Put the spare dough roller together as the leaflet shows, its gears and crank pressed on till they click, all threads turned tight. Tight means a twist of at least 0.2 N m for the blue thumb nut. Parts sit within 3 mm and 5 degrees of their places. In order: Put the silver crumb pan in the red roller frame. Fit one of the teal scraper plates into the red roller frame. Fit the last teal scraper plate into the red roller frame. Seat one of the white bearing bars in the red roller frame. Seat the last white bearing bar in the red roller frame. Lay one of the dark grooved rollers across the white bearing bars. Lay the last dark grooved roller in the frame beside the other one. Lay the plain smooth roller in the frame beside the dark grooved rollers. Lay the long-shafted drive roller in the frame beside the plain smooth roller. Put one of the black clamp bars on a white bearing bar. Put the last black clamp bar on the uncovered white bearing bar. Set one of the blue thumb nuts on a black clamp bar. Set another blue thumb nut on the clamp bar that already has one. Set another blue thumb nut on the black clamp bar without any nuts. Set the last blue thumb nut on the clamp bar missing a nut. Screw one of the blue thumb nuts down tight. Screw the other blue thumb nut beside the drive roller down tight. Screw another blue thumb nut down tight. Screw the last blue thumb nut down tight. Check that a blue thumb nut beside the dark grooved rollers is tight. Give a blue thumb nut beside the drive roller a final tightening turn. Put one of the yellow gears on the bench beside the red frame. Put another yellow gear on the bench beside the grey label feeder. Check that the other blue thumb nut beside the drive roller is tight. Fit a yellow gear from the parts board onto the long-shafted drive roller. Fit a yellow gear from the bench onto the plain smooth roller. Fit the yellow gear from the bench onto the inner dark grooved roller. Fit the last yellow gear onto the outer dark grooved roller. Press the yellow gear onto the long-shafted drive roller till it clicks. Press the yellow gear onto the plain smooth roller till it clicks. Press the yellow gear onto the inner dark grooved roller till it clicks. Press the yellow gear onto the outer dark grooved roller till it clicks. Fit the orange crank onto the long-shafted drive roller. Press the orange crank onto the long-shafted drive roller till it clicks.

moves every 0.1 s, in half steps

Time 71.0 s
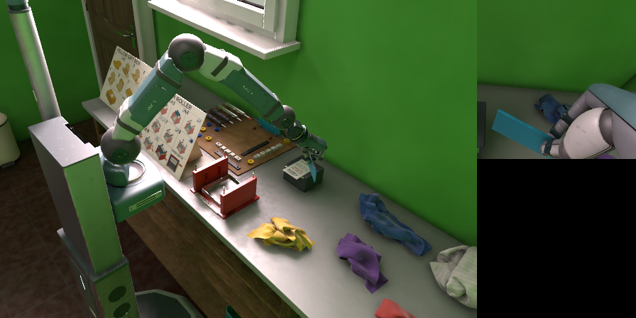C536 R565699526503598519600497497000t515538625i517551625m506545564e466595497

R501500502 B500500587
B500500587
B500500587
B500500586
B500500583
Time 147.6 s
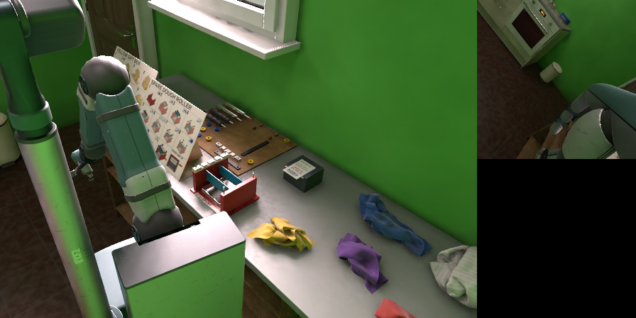C536 R374708511499598518430487570014t516526624i516567625m506544574e428588443

B500500553
B500500547
B500500541
R501500501 B500500534
B500500527
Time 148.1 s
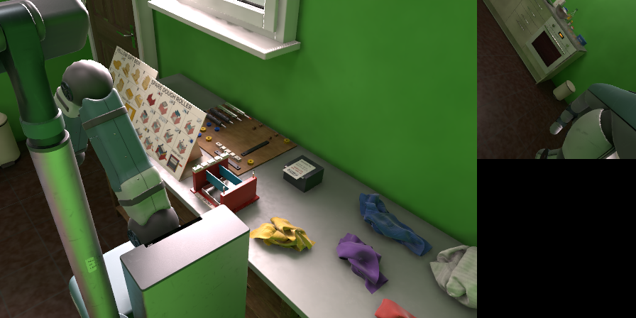C536 R356708494496598518419487557014t516526624i516567625m506544574e421588437

B500500520
B500500512
R501500502 B502500505
B511500500
B526500499
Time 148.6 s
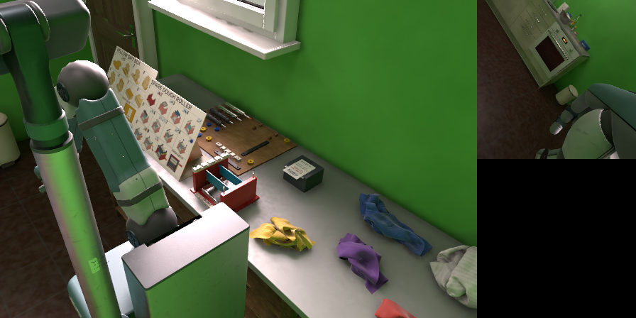C536 R352708493496598518418486555014t516526624i516567625m506544574e419588436

R495502504 B540500499
B546500499
B541500500
B526500500
hold
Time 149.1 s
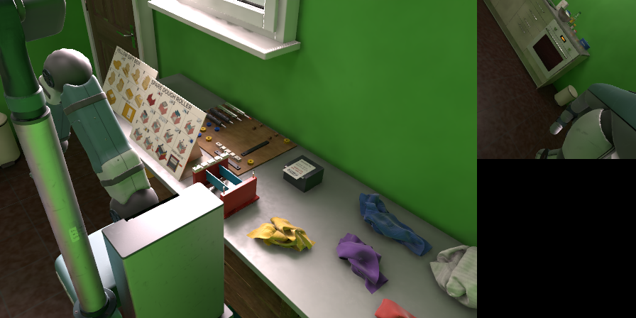C536 R339708509496598517418487555014t516526624i516567625m506544574e406588451

hold
hold
hold
hold
hold
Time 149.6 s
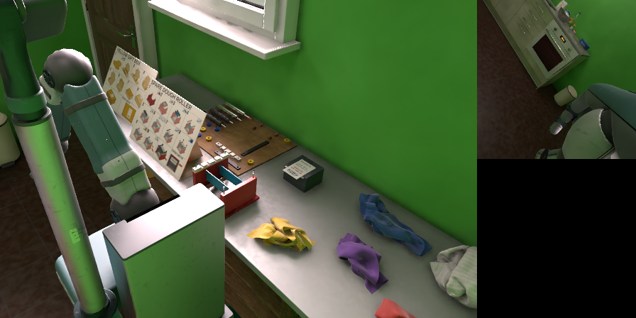C536 R340708508496598518418487555014t516526624i516567625m506544574e406588451

hold
E495501
E476500
E446500
E411500
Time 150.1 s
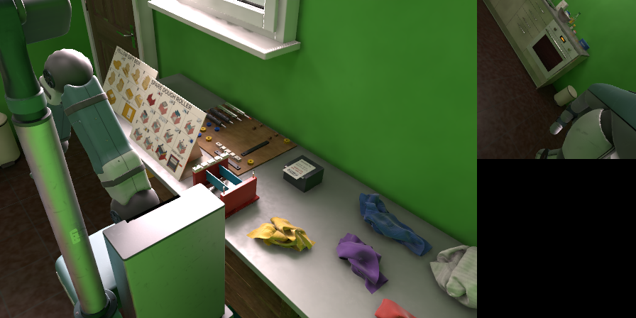C536 R340708508496598518418487555014t516526624i516567625m506544574e406588451

E380500
E357500
E346500
E346500
E358500
